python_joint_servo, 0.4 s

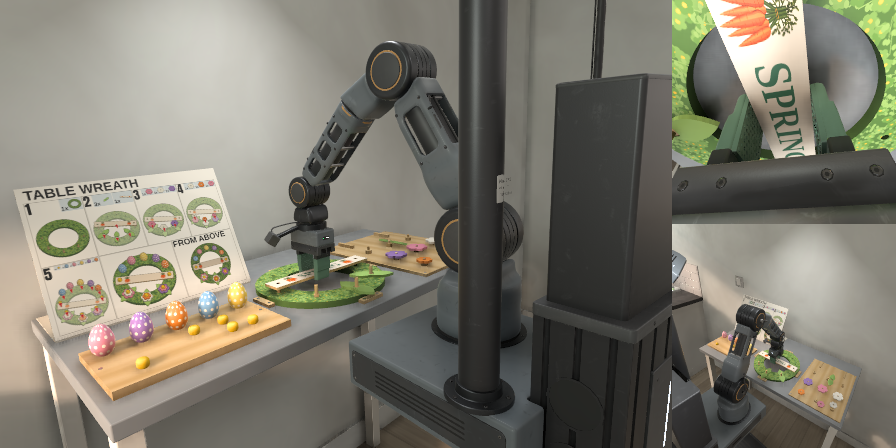R joints -10 21 116 1 42 -86, 455 71 28, 1 1 -100, 99 10 1, 44. Torso joints 454. Base. Camera -385 625 347, 78 -58 -21, -61 -79 -6
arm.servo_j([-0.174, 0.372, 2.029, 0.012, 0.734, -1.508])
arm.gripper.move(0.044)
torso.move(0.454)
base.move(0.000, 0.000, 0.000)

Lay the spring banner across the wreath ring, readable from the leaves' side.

arm.servo_j([-0.174, 0.399, 2.039, 0.006, 0.700, -1.511])
arm.gripper.move(0.053)
